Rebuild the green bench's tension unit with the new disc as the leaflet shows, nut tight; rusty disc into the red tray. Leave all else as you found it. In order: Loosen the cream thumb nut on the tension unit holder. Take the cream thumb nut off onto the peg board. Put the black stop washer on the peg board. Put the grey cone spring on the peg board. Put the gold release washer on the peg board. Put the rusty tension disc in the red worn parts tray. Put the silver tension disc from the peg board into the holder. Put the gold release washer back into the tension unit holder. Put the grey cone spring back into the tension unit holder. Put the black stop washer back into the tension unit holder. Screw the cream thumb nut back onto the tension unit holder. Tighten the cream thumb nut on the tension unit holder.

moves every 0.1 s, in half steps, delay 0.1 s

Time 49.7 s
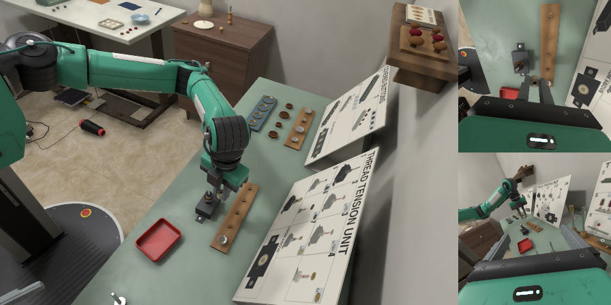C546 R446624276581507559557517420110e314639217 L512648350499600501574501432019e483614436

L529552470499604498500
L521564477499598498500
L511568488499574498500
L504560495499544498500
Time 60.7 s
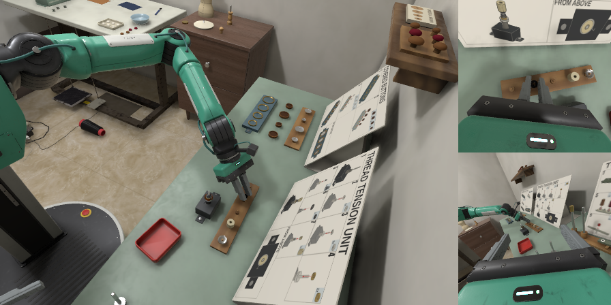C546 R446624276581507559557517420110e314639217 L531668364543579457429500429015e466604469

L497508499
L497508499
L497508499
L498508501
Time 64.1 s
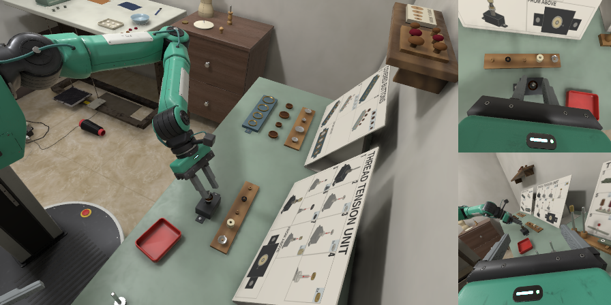C546 R446624276581507559557517420110e314639217 L504654358549579463440500420032e465602470

L498518501
L497522499
L497516499
L498508501
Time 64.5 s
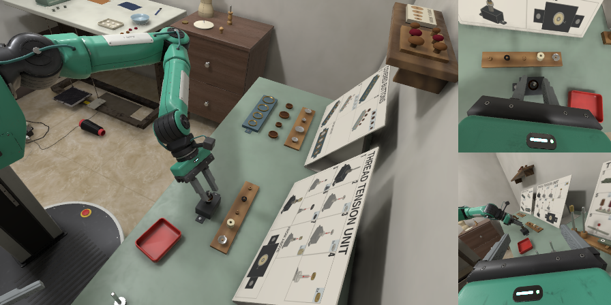C546 R446624276581507559557517420110e314639217 L504658358549579463440500420032e465604470

L498502501500498500500
hold
hold
L498498501500500500468
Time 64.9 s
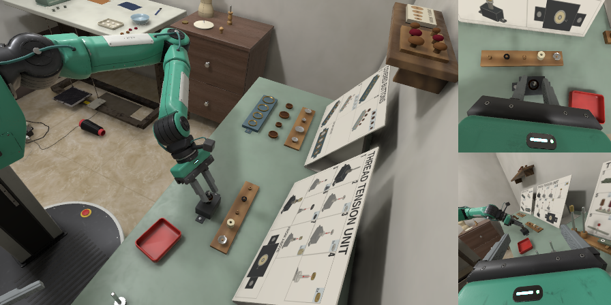C546 R446624276581507559557517420110e314639217 L504659358549579464441500420032e465604470

hold
hold
hold
hold
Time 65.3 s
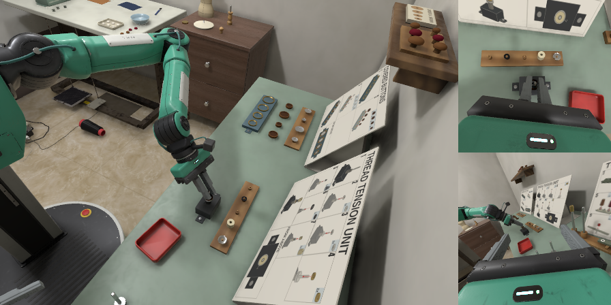C546 R446624276581507559557517420110e314639217 L504659358549579464441500420012e465604470

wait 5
L498478501
L498454501
L497430499
L503426498500506500500
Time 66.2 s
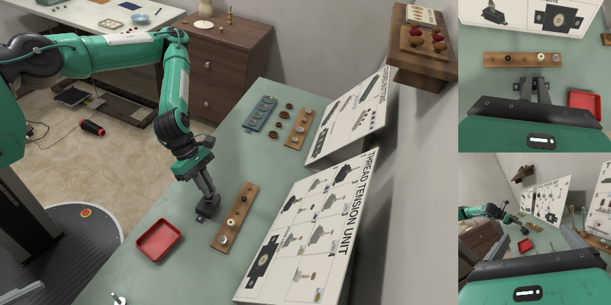C546 R446624276581507559557517420110e314639217 L504653358549579464441500419012e465602470

L530452491500528500500
L559484482500550500500
L570510480499564498500
L564526481497568499500e512508485
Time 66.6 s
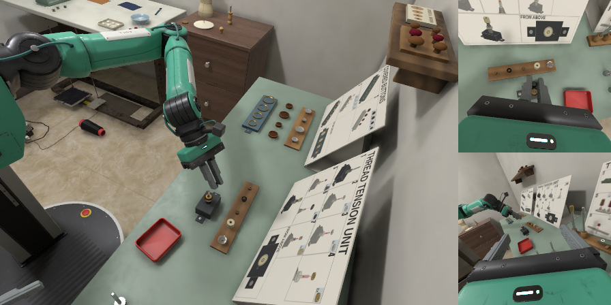C546 R446624276581507559557517420110e314639217 L513645356538580453423500436012e465600470

L554538485499570498500
L542556488499572498500
L529574489499570498500
L515572493499550498500
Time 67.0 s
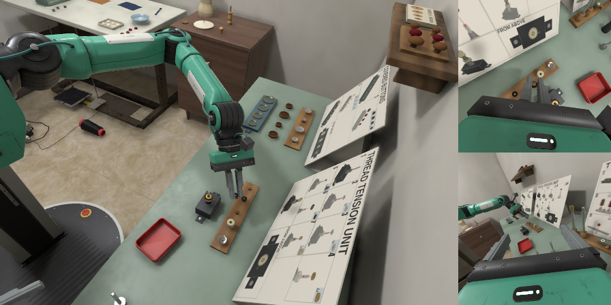C546 R446624276581507559557517420110e314639217 L523656353510579440402499482012e469606464

L503556498499526498500
L497532502
hold
L497498499
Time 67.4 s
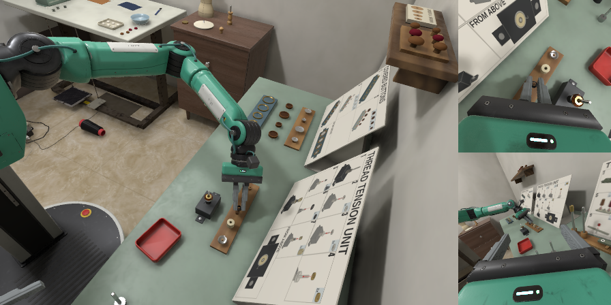C546 R446624276581507559557517420110e314639217 L525666352500579438400500500011e470610461

hold
hold
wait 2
L497496499500502500500
hold
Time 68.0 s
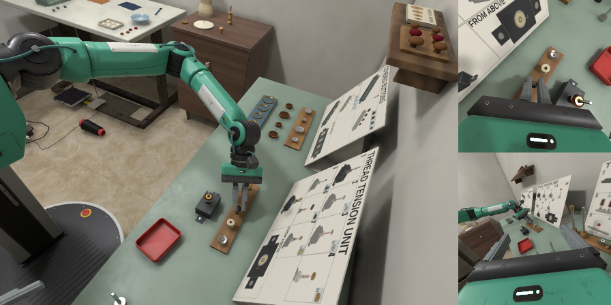C546 R446624276581507559557517420110e314639217 L525666352500579438400500500011e470610461

hold
hold
L498498501
L498502504
L496506505
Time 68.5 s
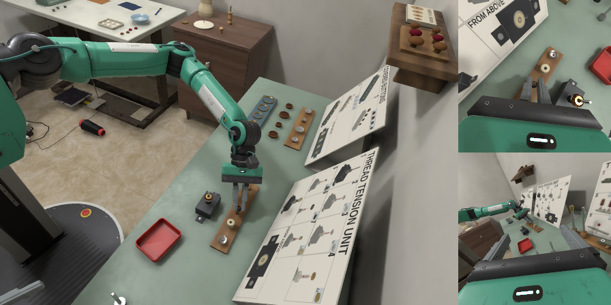C546 R446624276581507559557517420110e314639217 L525666352499579438400500501011e471610461

L497506502
L498506501
L498508501
L497508499
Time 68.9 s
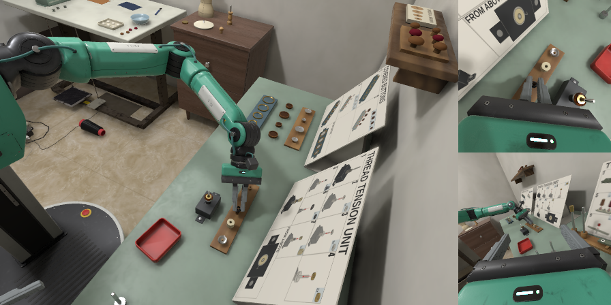C546 R446624276581507559557517420110e314639217 L525668353499579438400500501011e470611461

L497508499
L498494501
hold
hold
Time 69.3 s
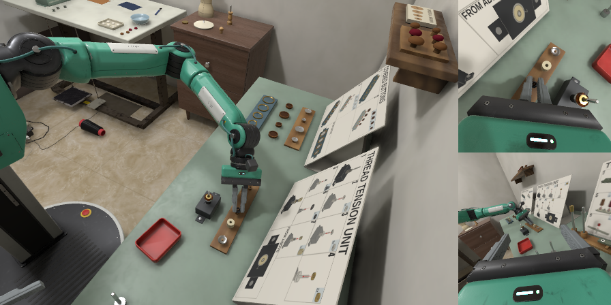C546 R446624276581507559557517420110e314639217 L525669353499579438400500500011e470611461

hold
L499498498
hold
L497498499
L497502499
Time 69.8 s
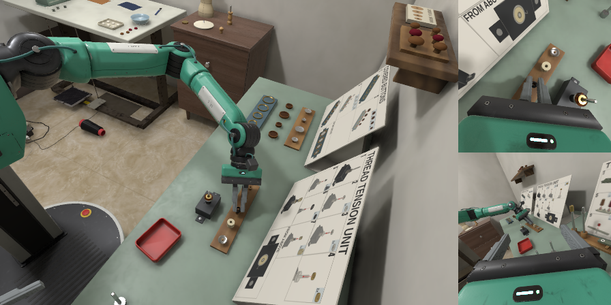C546 R446624276581507559557517420110e314639217 L525669353499579438400500501011e470611461

L497504499
L497506499
L498506501
L498506501
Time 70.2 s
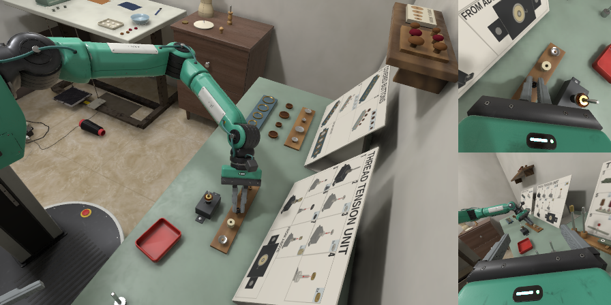C546 R446624276581507559557517420110e314639217 L525670353499579438400500501011e470611461

L498506501
L498498501
hold
hold
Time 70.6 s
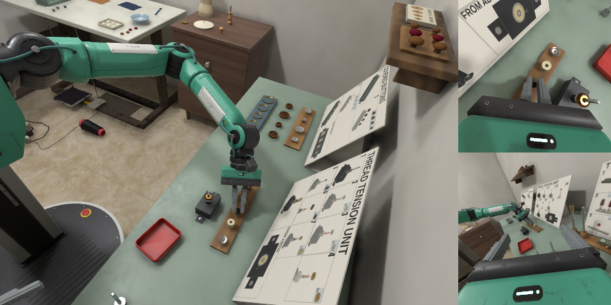C546 R446624276581507559557517420110e314639217 L525670353499579438400500500011e470611461

hold
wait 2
L497498499500500500520
hold
hold
